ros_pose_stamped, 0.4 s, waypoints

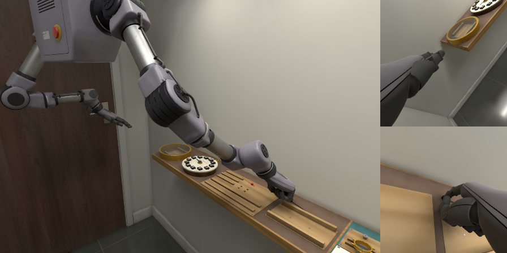R 282 -667 9, 0 0 -100, 71 -70 0, 0, tips 32 78 94, 26 110 121, 5 40 64, -11 38 59, -27 36 54. L 241 239 108, 0 0 -100, -82 57 -1, 29, tips 56 -104 75, 30 -143 96, 5 -153 102, -20 -145 97, -44 -123 85. Base. Camera -405 -804 466, 77 58 -28, 60 -80 0
right_pose: {position: {x: 0.2816, y: -0.6673, z: 0.0094}, orientation: {x: 0.923, y: 0.385, z: 0.001, w: 0.001}}
right_gripper: {position: 0.0000}
right_thumb: {thumb_x: 0.0323, thumb_y: 0.0783, thumb_z: 0.0941}
right_index: {index_x: 0.0265, index_y: 0.1103, index_z: 0.1213}
right_middle: {middle_x: 0.0050, middle_y: 0.0400, middle_z: 0.0641}
right_ring: {ring_x: -0.0112, ring_y: 0.0376, ring_z: 0.0587}
right_little: {little_x: -0.0268, little_y: 0.0358, little_z: 0.0543}
left_pose: {position: {x: 0.2411, y: 0.2386, z: 0.1080}, orientation: {x: -0.465, y: 0.885, z: -0.002, w: 0.002}}
left_gripper: {position: 0.0293}
left_thumb: {thumb_x: 0.0556, thumb_y: -0.1038, thumb_z: 0.0746}
left_index: {index_x: 0.0303, index_y: -0.1429, index_z: 0.0964}
left_middle: {middle_x: 0.0050, middle_y: -0.1534, middle_z: 0.1024}
left_ring: {ring_x: -0.0201, ring_y: -0.1447, ring_z: 0.0972}
left_little: {little_x: -0.0444, little_y: -0.1225, little_z: 0.0851}
base: {forward: 0.0000, left: 0.0000, turn_left: 0.000}

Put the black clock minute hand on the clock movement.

right_pose: {position: {x: 0.2812, y: -0.6676, z: 0.0114}, orientation: {x: 0.921, y: 0.388, z: 0.000, w: 0.001}}
right_thumb: {thumb_x: 0.0330, thumb_y: 0.0785, thumb_z: 0.0938}
right_index: {index_x: 0.0264, index_y: 0.1084, index_z: 0.1217}
right_middle: {middle_x: 0.0050, middle_y: 0.0400, middle_z: 0.0640}
right_ring: {ring_x: -0.0114, ring_y: 0.0376, ring_z: 0.0586}
right_little: {little_x: -0.0266, little_y: 0.0357, little_z: 0.0549}
left_pose: {position: {x: 0.2414, y: 0.2393, z: 0.1076}, orientation: {x: -0.471, y: 0.882, z: 0.000, w: 0.001}}
left_gripper: {position: 0.0288}
left_thumb: {thumb_x: 0.0554, thumb_y: -0.1039, thumb_z: 0.0746}
left_index: {index_x: 0.0300, index_y: -0.1428, index_z: 0.0966}
left_middle: {middle_x: 0.0050, middle_y: -0.1529, middle_z: 0.1029}
left_ring: {ring_x: -0.0201, ring_y: -0.1446, ring_z: 0.0973}
left_little: {little_x: -0.0442, little_y: -0.1228, little_z: 0.0853}
base: {forward: -0.0001, left: -0.0004, turn_left: 0.000}
